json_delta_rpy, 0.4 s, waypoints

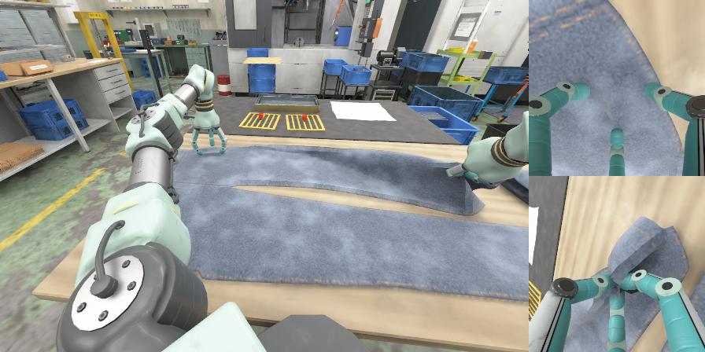R 748 103 105, 63 30 -72, -65 -31 -70, 4, tips 0 -10 144, 9 5 142, -9 5 143. L 361 753 27, 0 0 -100, 51 86 0, 71, tips 0 44 146, 37 -21 146, -38 -22 147. Base. Head 52 36. Camera 80 73 408, 50 64 -59, 78 -62 0

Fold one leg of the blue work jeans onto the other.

{"right": {"position": {"x": 0.2, "y": -0.3, "z": -0.2}, "rotation": {"roll": 0.0, "pitch": -0.1, "yaw": -0.2}, "grip": 0.07, "thumb": {"thumb_x": 0.0, "thumb_y": 19.3, "thumb_z": -12.2}, "index": {"index_x": -21.8, "index_y": -12.7, "index_z": -16.0}, "middle": {"middle_x": 22.1, "middle_y": -12.5, "middle_z": -16.6}}, "left": {"position": {"x": 0.9, "y": -0.5, "z": -13.9}, "rotation": {"roll": 0.1, "pitch": 0.0, "yaw": 0.0}, "thumb": {"thumb_x": 0.0, "thumb_y": 0.2, "thumb_z": 0.0}, "index": {"index_x": 0.3, "index_y": -0.3, "index_z": 0.0}, "middle": {"middle_x": -0.4, "middle_y": -0.1, "middle_z": 0.0}}, "base": {"forward": -0.1, "left": 0.0, "turn_left": 0.0}, "head": {"pan": -0.1, "tilt": 0.0}}
